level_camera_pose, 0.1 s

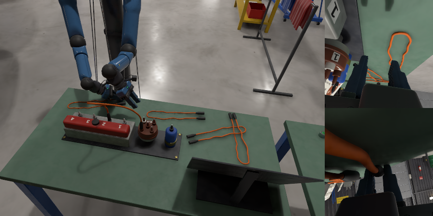R -227 912 1028, 81 57 13, -16 0 99, 17. L -115 803 860, 56 82 -14, 25 0 97, 37. Base. Camera 930, 2 70 72, 100 -3 0
R443728507581557513484500599017 L471701465556582486525500597037 B500500500

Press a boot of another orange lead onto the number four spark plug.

R443728507581557513484500599000
